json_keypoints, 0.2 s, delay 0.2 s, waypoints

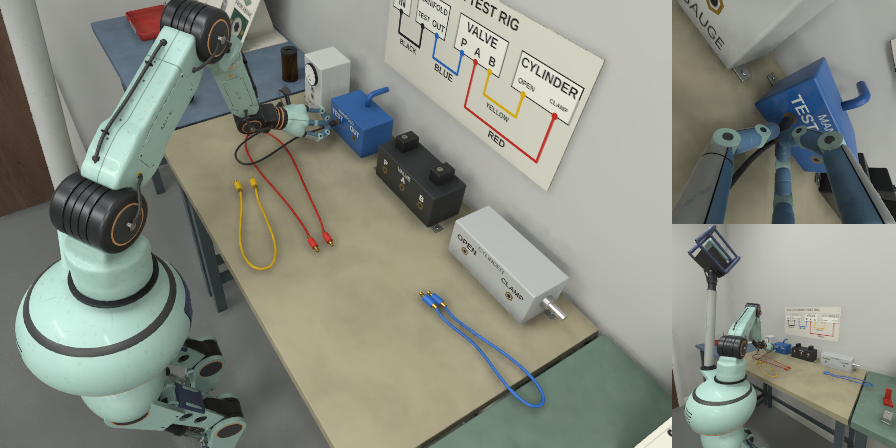R 569 348 51, 90 9 -42, 29 -85 45, 2, tips 0 -14 145, 1 0 138, -11 5 145. Base. Camera 62 -747 924, 31 61 -73, 90 -43 2
{"arm": {"points": [460.6, 337.3, 101.3, 565.7, 357.1, 45.6, 572.1, 338.0, 55.6], "thumb": [0.0, -14.2, 144.8], "index": [1.4, 0.4, 138.2], "middle": [-11.1, 4.7, 144.5]}, "base": [0.0, 0.0, 0.000]}

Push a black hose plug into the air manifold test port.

{"arm": {"points": [463.8, 337.7, 100.1, 568.5, 357.3, 43.7, 575.0, 338.0, 53.8], "thumb": [0.0, -11.3, 143.8], "index": [7.4, 4.0, 143.3], "middle": [-5.5, 3.4, 142.3]}, "base": [0.2, 0.4, 0.000]}
